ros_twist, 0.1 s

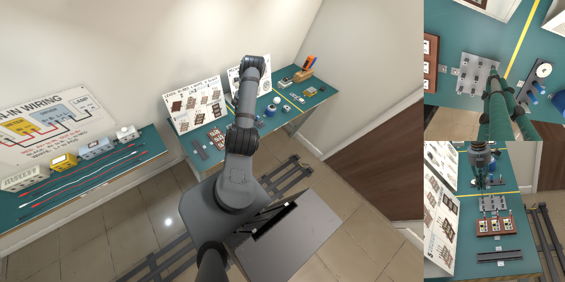R 495 -405 88, 0 0 -100, 86 -50 0, 16. Camera -2 132 887, 45 -28 -85, -54 -84 0

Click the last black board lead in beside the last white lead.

twist: {linear: {x: 0.000, y: 0.000, z: 0.000}, angular: {x: 0.00, y: 0.00, z: 0.00}}
gripper: {position: 0.000}
